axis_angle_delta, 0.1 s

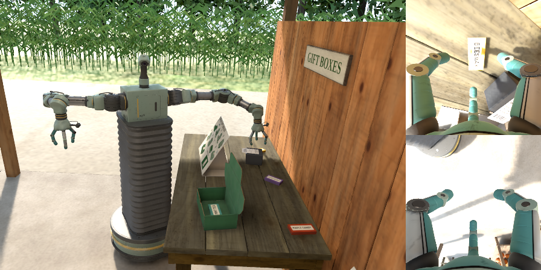R 163 -520 205, 0 0 -100, 50 -87 0, 84, tips 0 -50 147, 44 25 147, -43 25 147. L 324 763 81, 6 10 -99, 86 49 10, 97, tips 0 57 147, 49 -28 147, -49 -28 147. Base. Camera 1904 -600 904, -81 46 -36, 47 88 5

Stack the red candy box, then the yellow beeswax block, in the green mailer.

right position: 0.0 0.0 0.0; rotation: 0.99 -0.08 -0.08 0.1; gripper: 8.5; thumb: 0.0 0.0 0.0; index: 0.0 0.0 0.0; middle: 0.0 0.0 0.0
left position: 0.9 -0.2 -3.0; gripper: 8.7; thumb: 0.0 -0.6 0.0; index: -0.4 0.3 0.0; middle: 0.4 0.2 0.0
